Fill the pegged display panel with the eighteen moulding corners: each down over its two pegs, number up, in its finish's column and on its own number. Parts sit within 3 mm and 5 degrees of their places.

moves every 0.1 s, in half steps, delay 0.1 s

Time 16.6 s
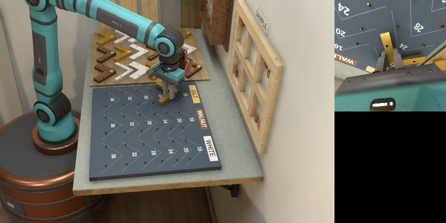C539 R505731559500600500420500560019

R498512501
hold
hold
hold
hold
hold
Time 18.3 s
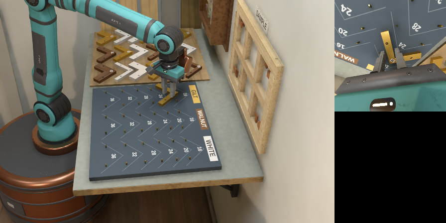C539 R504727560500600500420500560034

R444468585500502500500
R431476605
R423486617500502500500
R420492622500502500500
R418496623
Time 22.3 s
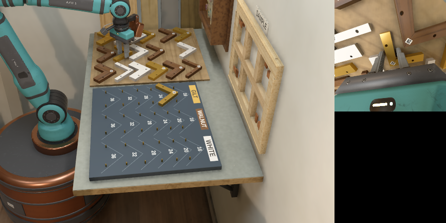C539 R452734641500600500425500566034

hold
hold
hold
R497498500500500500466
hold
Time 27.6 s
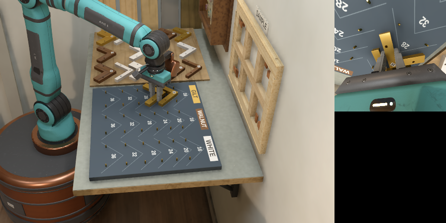C539 R492732558500600500420500561023

hold
hold
R497500502500500500510
R497500502500500500504
hold
hold
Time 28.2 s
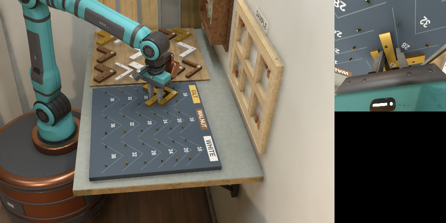C539 R492733558500600500420500561027

R498492501
R498478501
R498460501
R498446507
R501442517502500499511
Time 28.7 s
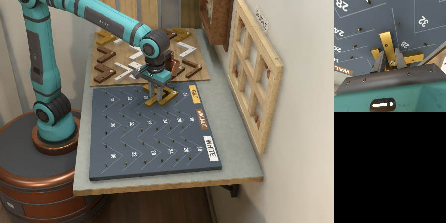C539 R492730558500600500420500561027

R507448545503500498500
R513456573505502496500
R520468608505502494500
R525478632508502491500
R528486648511500491500
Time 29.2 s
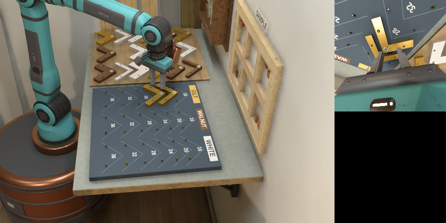C539 R495722569502600502421500561038

R530492656511500491500
R530496659511500491500
R531496661513502490500
R531496661513502490500
R531498661513502490500
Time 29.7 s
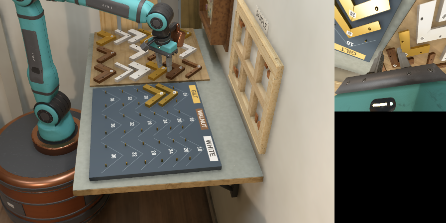C539 R501721597507599509421501562038

R530498662513502490500
R531498662513502490500
R531496662513500490500
R532496662513500490500
R532496661514500492500
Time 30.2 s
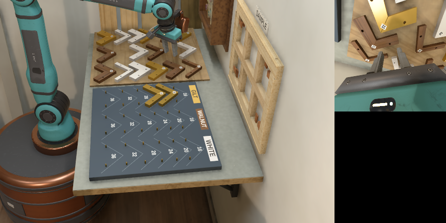C539 R507721627513598515422501562038

R532498662514502492500
R532498662514502492500
R532498661512502490500
R530500658512500490500
R530502654512500490500
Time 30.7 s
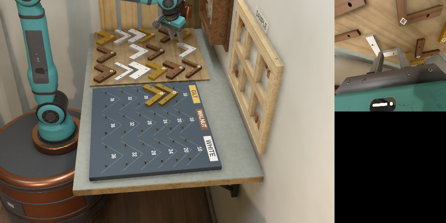C539 R513721657518596522422500563038

R527510641511500491500
R526518624509502492500
R520524597508502494500
R514524574
R510518546505500496500
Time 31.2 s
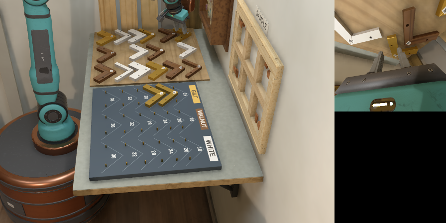C539 R518724681523593527423501564038

R504512527
hold
hold
hold
hold
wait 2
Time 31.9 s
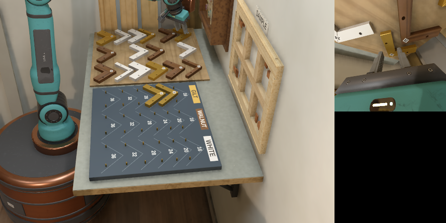C539 R519726686524593529423500563038

R499498498
R500498497
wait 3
R497500500
R497510500
R496524501
R497536500
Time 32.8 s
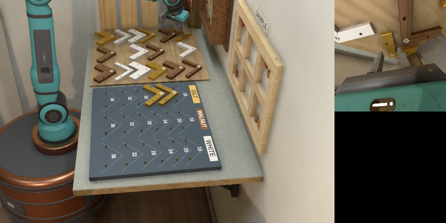C539 R519727686524593529423500563038

R497540500
R497534500
R497524500
R497516500
hold
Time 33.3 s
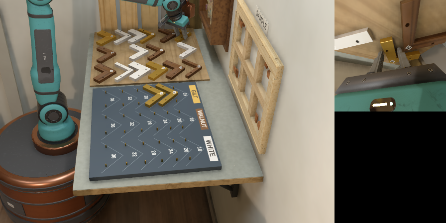C539 R519733686524593529423500563038

hold
hold
R499498498500500500462
hold
hold
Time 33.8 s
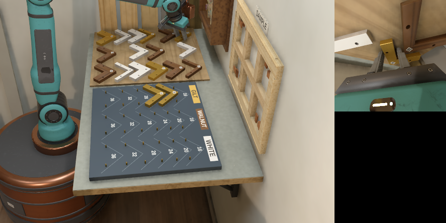C539 R519734686524593529423500563027

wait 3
R499482498
R499466498
R496446495
R493434485
R487434462
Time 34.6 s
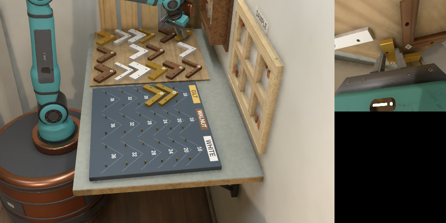C539 R519731686524593529423500563027

R477442434
R467458403
R459472378500498500500
R454482362
R452492353500498500500
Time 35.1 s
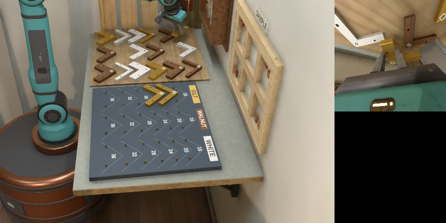C539 R515721674524592529423500563027

R452494351
R451498350500498500500
R449498351
R450500351498498501500
R450498351
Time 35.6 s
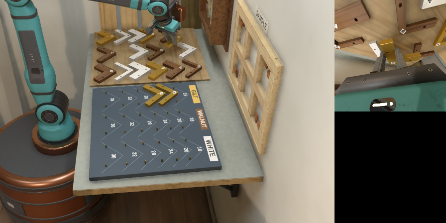C539 R506720646524592530422500562027

R450498350498498501500
R450498349
R450498349
R450498349
R450500351498498501500
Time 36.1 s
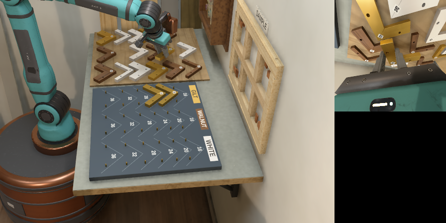C539 R497720618524592531421500561027

R450500351
R449500350
R450500349498498501500
R450500349
R452502351
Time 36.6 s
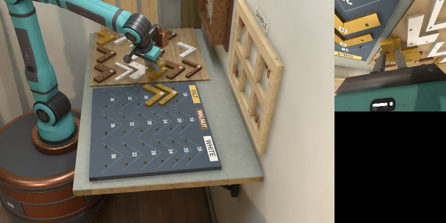C539 R488720590523592531420500561027

R453506355497498500500
R456516368
R461526382
R467530405
R475530429
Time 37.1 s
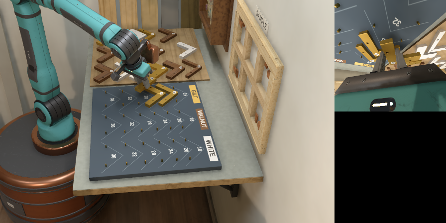C539 R480722564523592531420500560027

R483524453
R490516473500498500500
hold
hold
R497500500500500500500
